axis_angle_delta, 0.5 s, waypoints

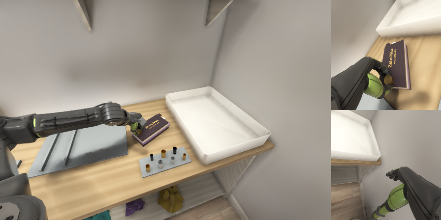R 378 -303 243, 0 0 -100, 100 0 0, 96, tips 15 -12 123, 21 106 124, 4 106 125, -13 107 122, -28 104 102. L 468 333 67, 4 0 -100, -99 -10 -4, 21, tips 15 -29 124, 24 -66 126, 6 -64 125, -9 -40 58, -21 -40 53. Base. Camera 100 34 545, 73 31 -61, 39 -92 0

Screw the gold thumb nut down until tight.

right position: 0.0 0.0 0.0; rotation: 0.16 0.96 -0.23 0.1
left position: 0.3 0.0 0.0; rotation: -0.03 0.01 -1.00 40.8; gripper: 0.5; thumb: 0.1 -1.4 -0.4; index: -0.1 0.8 -0.2; middle: 0.0 0.7 -0.3; ring: -0.1 -0.1 -0.2; little: 0.0 -0.2 -0.1
base: 0.0 0.0 0.0
